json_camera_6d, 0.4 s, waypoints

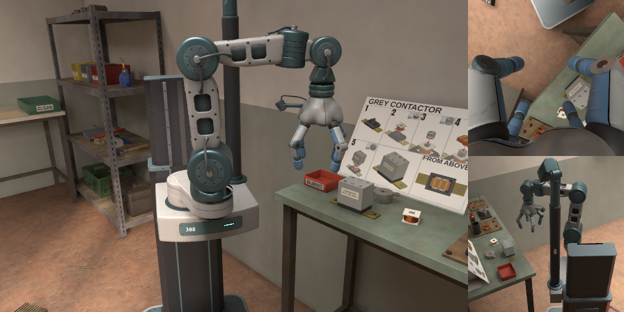R 212 7 928, 2 95 31, 86 -17 47, 100, tips 0 -60 157, 59 0 158, 0 59 158, -59 0 157. Base. Camera 496, -2 -95 -32
{"arm": {"position": [0.212, 0.007, 0.928], "rotation": [-0.504, -0.261, 0.823, 0.863, -0.173, 0.474], "gripper": 0.100, "thumb": [0.000, -0.060, 0.157], "index": [0.059, 0.000, 0.158], "middle": [0.000, 0.059, 0.158], "ring": [-0.059, 0.000, 0.157]}, "base": [0.000, 0.000, 0.000]}

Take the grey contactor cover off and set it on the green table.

{"arm": {"position": [0.355, -0.008, 1.013], "rotation": [-0.610, -0.235, 0.757, 0.792, -0.216, 0.571], "gripper": 0.101, "thumb": [0.000, -0.060, 0.157], "index": [0.060, 0.000, 0.157], "middle": [0.000, 0.060, 0.158], "ring": [-0.059, 0.000, 0.157]}, "base": [0.000, 0.000, 0.000]}
